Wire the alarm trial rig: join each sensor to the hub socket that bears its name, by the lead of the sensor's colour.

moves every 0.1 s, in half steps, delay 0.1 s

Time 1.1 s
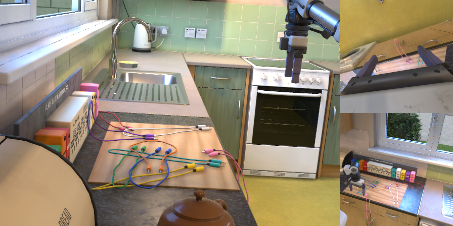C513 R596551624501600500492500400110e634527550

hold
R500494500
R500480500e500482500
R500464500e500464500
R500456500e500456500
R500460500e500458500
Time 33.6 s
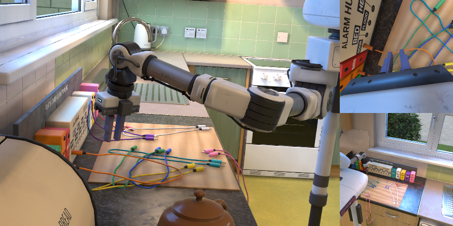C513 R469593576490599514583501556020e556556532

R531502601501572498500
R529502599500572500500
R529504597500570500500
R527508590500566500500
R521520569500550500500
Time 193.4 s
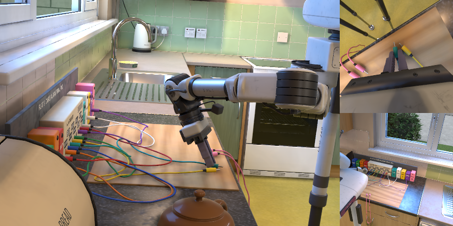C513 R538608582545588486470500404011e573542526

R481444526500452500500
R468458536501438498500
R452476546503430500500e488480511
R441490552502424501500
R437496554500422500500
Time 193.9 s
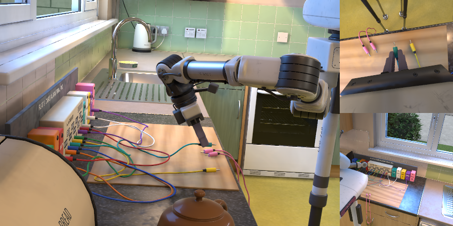C513 R531595590547588508517500401011e573534528

R435498553502422501500
R434498552502420501500e491516498
R435498553502420501500e494514498
R435498553502422501500
R435496553500422503500e495492506
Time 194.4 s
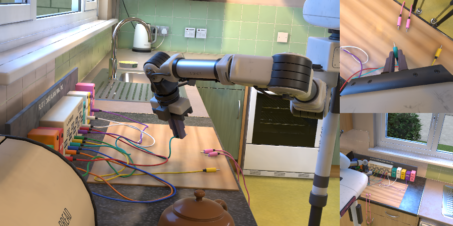C513 R514595605530588537579500438011e569535530

R435496553500420503500e493494505
R435498553502420501500e488496508
R435496553502422501500e480498512
R437496554502422501500e472496518
R437496551500422503500e467496522
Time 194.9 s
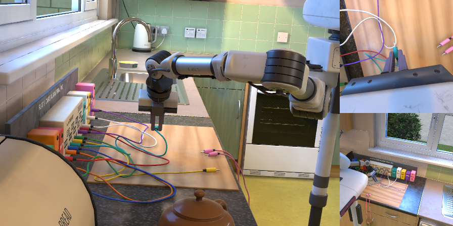C513 R496594619497588547600499507011e565533532

R437498551499422502500e454504527
R437496554502420501500e443502538
R437496554502420501500e435496550
R435496553499422502500e427498564
R435498553499422502500e419510576
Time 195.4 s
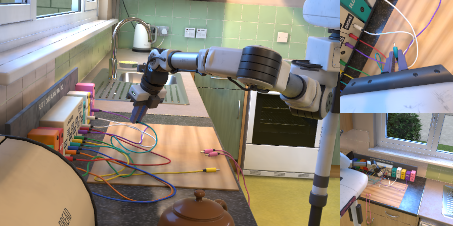C513 R479593633467588533569499572011e552533542

R434498552500422503500e422502588
R435498547500424503500e430484600
R437504539499440502500e442490592
R439512527499458502500e453502578
R444518511499476502500
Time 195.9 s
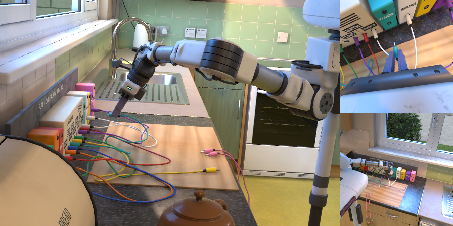C513 R462593646454589505509499600011e533532565

R453518503
R467512499
R480504499
R490500500
hold
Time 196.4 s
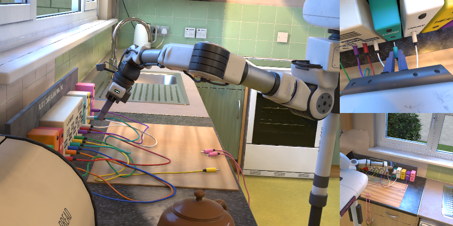C513 R451597648453588499499500600011e528535573

R497500500
hold
R500500500
hold
hold
R498502499
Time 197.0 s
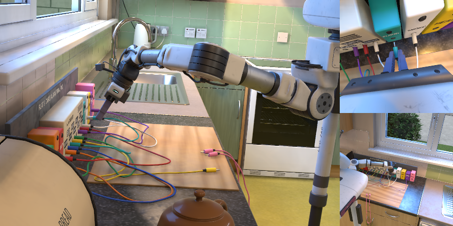C513 R450597648453588499499500600011e527535573

R498506499501500498500
R496512499
R494516498
R491514498498500499500
R491510498
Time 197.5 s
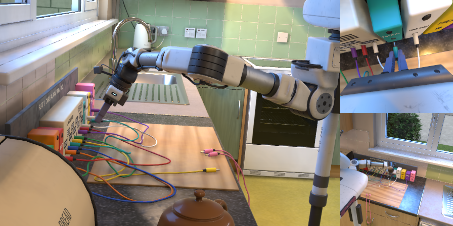C513 R449600647454589500499500600011e527537573

R493506499
R493504499
R490502500
R486500499
R484500500
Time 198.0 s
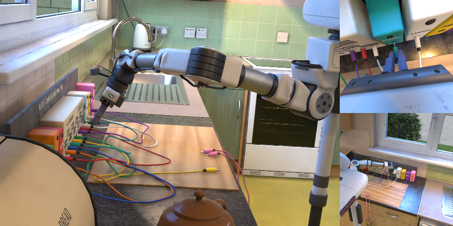C513 R447601647454589499499500600011e526538574

R480500499
R480500499
R480500499
R480500499
R478502498
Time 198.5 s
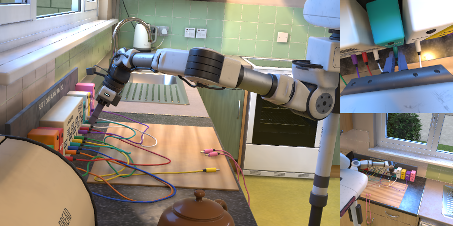C513 R444601647456590499499500600011e525539577

hold
hold
hold
R496502499
R503502500
R504502498
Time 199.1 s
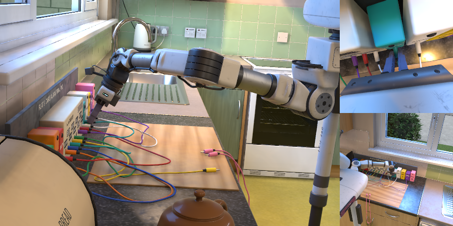C513 R443601647455589499499500600011e525539577

hold
hold
R504500498500498500510
R504500498500498500509
hold
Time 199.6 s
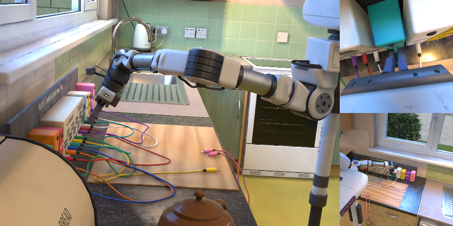C513 R443601647454589500499500600011e525539576

hold
hold
hold
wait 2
R504494501
R512486502
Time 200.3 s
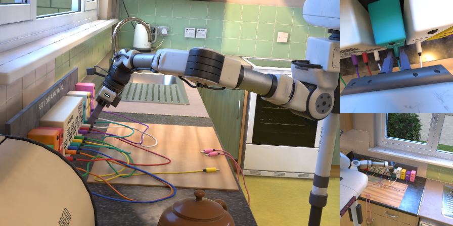C513 R444601647454589499498500600020e525539576

R527472499500502500500
R544464494500508500500
R558466480500522500500
R566476467498538499500
R569490448498558499500
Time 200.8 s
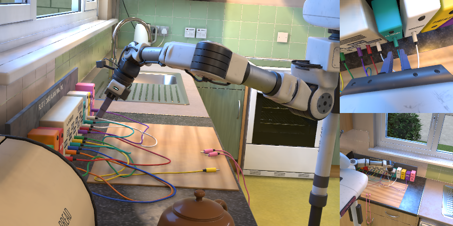C513 R453594646454589503506500600020e530534569

R568498437501572498500
R567502431501578498500
R569502430500580500500
R569502430500580500500
R569504430498580499500
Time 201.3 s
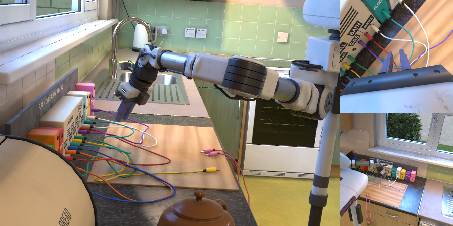C513 R471592629465589530564500577020e549541541

R569504430498582499500
R570502431500582500500e547566461
R570502431501580498500
R569504430500580497500
R569502430498582499500
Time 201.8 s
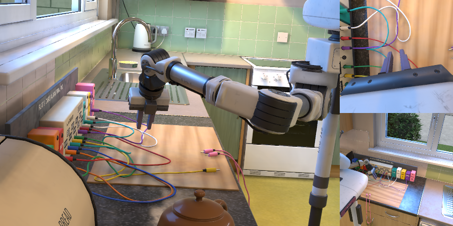C513 R490592611493588546599501513020e563557528

R571502429498582499500
R571502429500582497500
R569504430500580497503
R569502430498580499500e528426492
R569502430498582499500e540380492
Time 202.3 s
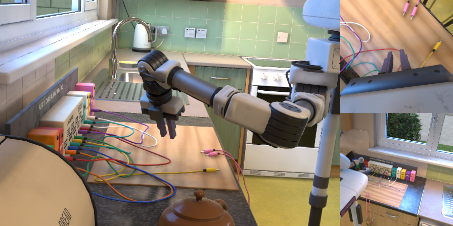C513 R508593592526588538582501443020e569563525

R570502431498578499500e540392499
R565508437500572497500e536418504
R554518451500556497500e532444503
R541526469500538500500e523480498
R526528485500520500500
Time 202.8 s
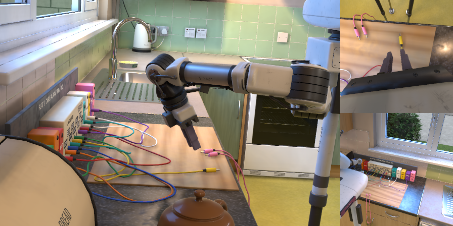C513 R526595575545588514529500404023e579538524

R514522496
R504514501
R502506501
hold
R500502500
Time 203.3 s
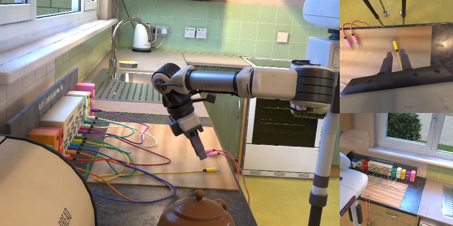C513 R530600573546588510521500402023e581540523

hold
hold
hold
R504504501
R512510502500496500500
R520516504500492500500
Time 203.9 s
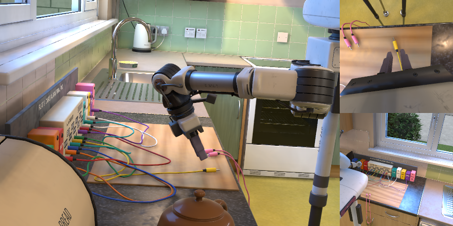C513 R530600574546588510521500402023e581540523

R526522506500490500500
R523524506500492500500
R517524504500494500500
R509522502
R504520501
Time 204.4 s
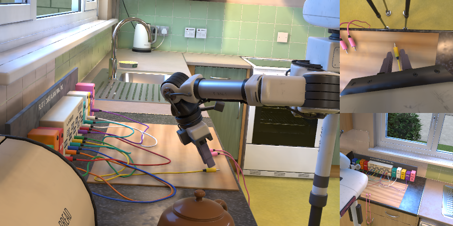C513 R535606575545588513528500404023e586543521

R502514501
R500510500
hold
hold
R500500500500500500478
